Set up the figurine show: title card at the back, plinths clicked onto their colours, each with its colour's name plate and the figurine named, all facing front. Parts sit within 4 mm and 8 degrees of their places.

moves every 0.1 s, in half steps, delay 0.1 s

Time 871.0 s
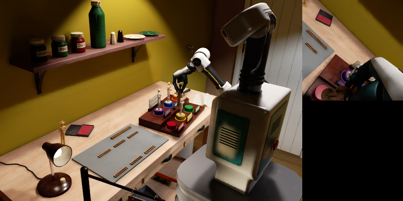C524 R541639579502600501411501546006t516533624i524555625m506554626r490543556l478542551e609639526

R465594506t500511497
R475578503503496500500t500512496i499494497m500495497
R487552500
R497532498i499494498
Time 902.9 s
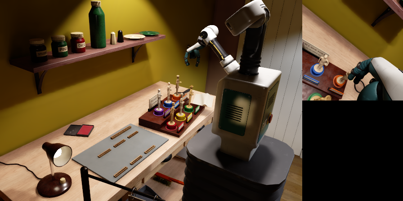C524 R568615639505600496419507558044t515517625i524576625m507576625r490540566l479539560e623615579

hold
hold
hold
hold
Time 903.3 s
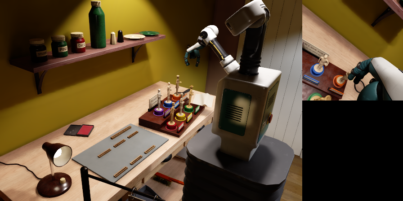C524 R568615639505600496419507558044t515517625i524576625m507576625r490540566l479539560e623615579

hold
hold
hold
hold
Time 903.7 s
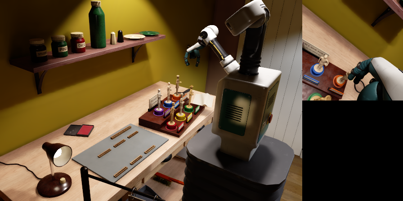C524 R568615639505600496419507558044t515517625i524576625m507576625r490540566l479539560e623615579

done
